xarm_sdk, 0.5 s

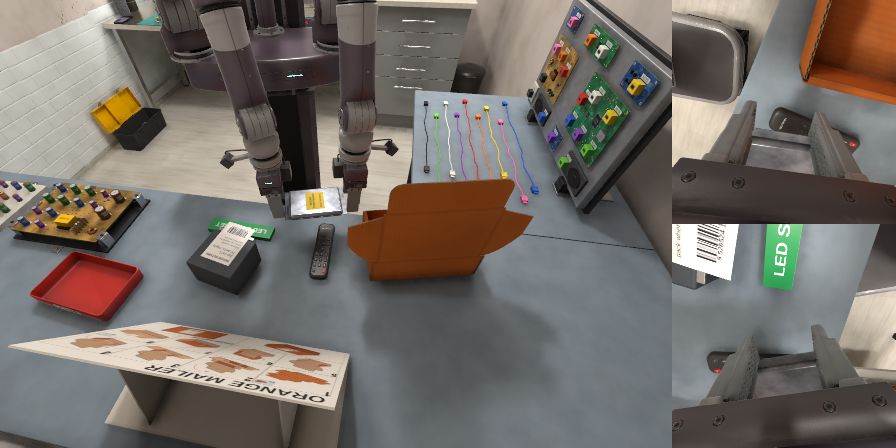R 430 6 116, 1 4 -100, -100 -2 -1, 55. L 428 185 116, -1 -4 -100, 100 2 -1, 55. Base. Camera 991 102 659, -66 5 -75, 10 100 -2
right.set_servo_cartesian([429.8, 6.1, 116.1, -179.5, 2.4, -88.9])
right.set_gripper_position(500)
left.set_servo_cartesian([428.4, 184.6, 115.8, -179.4, 2.4, 91.1])
left.set_gripper_position(500)
base.move(0.0, 0.0, 0.0)

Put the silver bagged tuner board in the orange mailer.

right.set_servo_cartesian([431.4, 10.3, 117.4, -179.5, 3.1, -89.1])
right.set_gripper_position(497)
left.set_servo_cartesian([428.1, 181.4, 116.1, -179.6, 3.0, 90.9])
left.set_gripper_position(494)
base.move(5.2, 18.1, -0.2)
